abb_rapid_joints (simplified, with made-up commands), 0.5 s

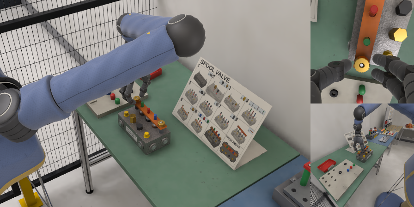R joints 119 32 -118 122 -67 14 -3, 637 -116 117, 0 0 -100, -100 -2 0, 37, tips 0 -31 176, 15 28 178, -15 29 178. Torso joints 670. Base. Camera -190 -1191 1174, 51 59 -63, 75 -66 0
MoveAbsJ [118.6,31.5,-117.8,122.1,-67.4,13.9,-3.5], v10, fine, tool0;
g_MoveTo 36.5;
Set_thumb [0.0,-30.7,176.3];
Set_index [15.2,28.2,177.8];
Set_middle [-15.2,28.5,177.8];
Set_torso [670.1];
Set_base [0.0,0.0,0.0];

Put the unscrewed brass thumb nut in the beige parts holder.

MoveAbsJ [118.5,31.5,-118.0,121.7,-67.3,13.6,-3.9], v10, fine, tool0;
g_MoveTo 35.0;
Set_thumb [0.0,-28.5,176.3];
Set_index [15.2,26.2,177.8];
Set_middle [-15.2,26.5,177.8];
Set_base [-0.1,0.1,0.0];
